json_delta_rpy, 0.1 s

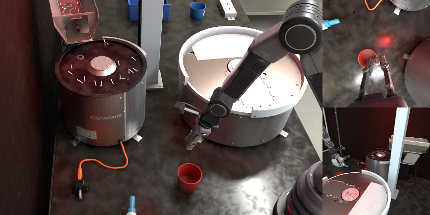R 380 101 178, 29 8 -95, 61 -78 12, 15. Camera 80 708 1017, 39 -57 -73, -79 -61 6

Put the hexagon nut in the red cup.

{"arm": {"position": {"x": -5.8, "y": 2.2, "z": -17.0}, "rotation": {"roll": 0.0, "pitch": 0.2, "yaw": 0.5}, "grip": 0.00}}
